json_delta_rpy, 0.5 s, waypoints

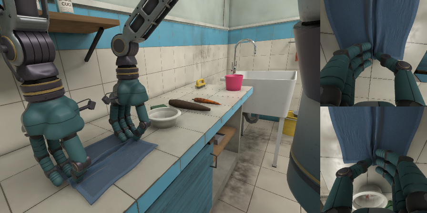R 402 579 33, -1 5 -100, 64 77 3, 11, tips 0 -20 230, 37 19 234, 0 20 234, -37 19 233. L 203 745 32, 5 -1 -100, -63 -77 -2, 14, tips 0 21 230, 37 -21 234, 0 -21 234, -37 -21 234. Camera -220 506 343, 95 -8 -31, -11 -99 -8

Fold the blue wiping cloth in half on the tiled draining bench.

{"right": {"position": {"x": -27.4, "y": -34.1, "z": 28.4}, "rotation": {"roll": -0.8, "pitch": -1.1, "yaw": 0.0}, "grip": 0.29, "thumb": {"thumb_x": 0.0, "thumb_y": -25.2, "thumb_z": 1.7}, "index": {"index_x": 0.0, "index_y": 23.0, "index_z": 1.1}, "middle": {"middle_x": 0.0, "middle_y": 22.4, "middle_z": 0.9}, "ring": {"ring_x": 0.0, "ring_y": 22.8, "ring_z": 1.4}}, "left": {"position": {"x": -36.1, "y": -29.6, "z": 27.8}, "rotation": {"roll": 0.6, "pitch": 0.5, "yaw": 0.0}, "grip": 0.30, "thumb": {"thumb_x": 0.0, "thumb_y": 24.8, "thumb_z": 1.5}, "index": {"index_x": 0.0, "index_y": -21.9, "index_z": 0.4}, "middle": {"middle_x": 0.0, "middle_y": -21.5, "middle_z": 0.3}, "ring": {"ring_x": 0.0, "ring_y": -20.8, "ring_z": 0.4}}}
